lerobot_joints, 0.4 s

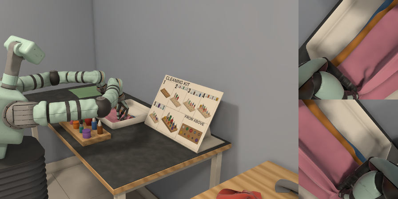R joints 100 42 -67 76 106 -102 87, 646 -88 834, -34 0 -94, 94 -1 -34, 0, tips 11 32 104, 19 38 104, 3 41 105. L joints 100 44 -66 75 105 -101 84, 652 101 834, -34 1 -94, -94 0 34, 0, tips 11 -29 104, 15 -38 104, 4 -38 103. Torso joints 109. Base. Camera -110 -1445 1461, 55 77 -32, 82 -58 0
{"right_j1.pos": 100.4, "right_j2.pos": 42.4, "right_j3.pos": -66.8, "right_j4.pos": 75.6, "right_j5.pos": 105.6, "right_j6.pos": -102.1, "right_j7.pos": 86.6, "right_grip.pos": 0, "right_thumb_x.pos": 10.7, "right_thumb_y.pos": 31.9, "right_thumb_z.pos": 103.7, "right_index_x.pos": 18.9, "right_index_y.pos": 38.1, "right_index_z.pos": 104.1, "right_middle_x.pos": 3.2, "right_middle_y.pos": 41.4, "right_middle_z.pos": 104.8, "left_j1.pos": 99.9, "left_j2.pos": 43.7, "left_j3.pos": -66.4, "left_j4.pos": 75.2, "left_j5.pos": 105.2, "left_j6.pos": -101.5, "left_j7.pos": 84.3, "left_grip.pos": 0, "left_thumb_x.pos": 10.7, "left_thumb_y.pos": -29.4, "left_thumb_z.pos": 104.4, "left_index_x.pos": 14.9, "left_index_y.pos": -38.1, "left_index_z.pos": 103.9, "left_middle_x.pos": 3.7, "left_middle_y.pos": -37.8, "left_middle_z.pos": 103.4, "t1.pos": 109.1, "forward.pos": 0.0, "left.pos": 0.0, "turn_left.pos": 0.0}

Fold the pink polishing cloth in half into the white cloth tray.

{"right_j1.pos": 102.1, "right_j2.pos": 42.2, "right_j3.pos": -66.0, "right_j4.pos": 73.8, "right_j5.pos": 105.3, "right_j6.pos": -102.5, "right_j7.pos": 85.1, "right_grip.pos": 0, "right_thumb_x.pos": 13.8, "right_thumb_y.pos": 44.4, "right_thumb_z.pos": 99.9, "right_index_x.pos": 16.5, "right_index_y.pos": 30.2, "right_index_z.pos": 100.9, "right_middle_x.pos": 3.7, "right_middle_y.pos": 37.3, "right_middle_z.pos": 102.7, "left_j1.pos": 101.5, "left_j2.pos": 43.4, "left_j3.pos": -65.5, "left_j4.pos": 72.9, "left_j5.pos": 105.1, "left_j6.pos": -101.6, "left_j7.pos": 82.8, "left_grip.pos": 0, "left_thumb_x.pos": 14.3, "left_thumb_y.pos": -43.7, "left_thumb_z.pos": 99.6, "left_index_x.pos": 16.8, "left_index_y.pos": -29.2, "left_index_z.pos": 100.2, "left_middle_x.pos": 3.8, "left_middle_y.pos": -37.1, "left_middle_z.pos": 103.1, "t1.pos": 109.1, "forward.pos": 0.0, "left.pos": 0.0, "turn_left.pos": 0.0}
